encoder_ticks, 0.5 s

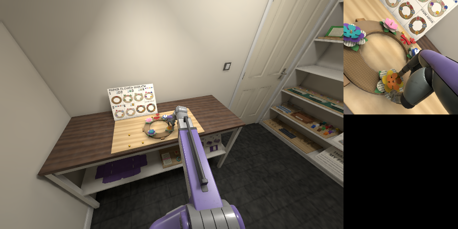R joints 16 94 61 17 -65 -29, 664 -113 75, -6 2 -100, 98 17 -6, 18, tips 15 21 122, 15 72 123, 7 36 85, -9 31 77, -18 32 69. Torso joints 593. Base. Camera 35 138 735, 72 -30 -62, -38 -92 0
2233,3118,61,2245,1312,1718,18,15,21,122,15,72,123,7,36,85,-9,31,77,-18,32,69,593,0,0,2048

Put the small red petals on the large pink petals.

2232,3133,65,2242,1297,1724,20,15,20,122,15,74,123,7,36,86,-9,31,77,-18,32,70,593,0,0,2048
